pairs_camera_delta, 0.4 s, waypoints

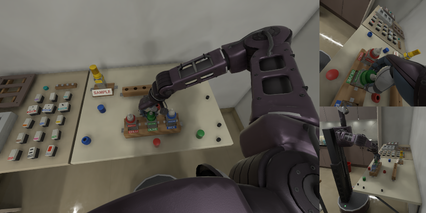R -40 35 598, 19 55 81, -97 0 24, 31, tips 11 15 105, 21 59 105, 5 58 104, -9 36 47, -18 35 43. Base. Head -19 58. Camera 656, 0 -54 -84

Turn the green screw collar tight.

position x=+1 y=+2 z=+2 rotation rx=+0.0 ry=+0.3 rz=+0.0 grip=+17 thumb thumb_x=+1 thumb_y=-5 thumb_z=+0 index index_x=-1 index_y=+12 index_z=+0 middle middle_x=+1 middle_y=+13 middle_z=+1 ring ring_x=+0 ring_y=-2 ring_z=+5 little little_x=+0 little_y=-1 little_z=+3 | base forward=+0 left=+0 turn_left=+0.0 | head pan=+0.1 tilt=+0.0
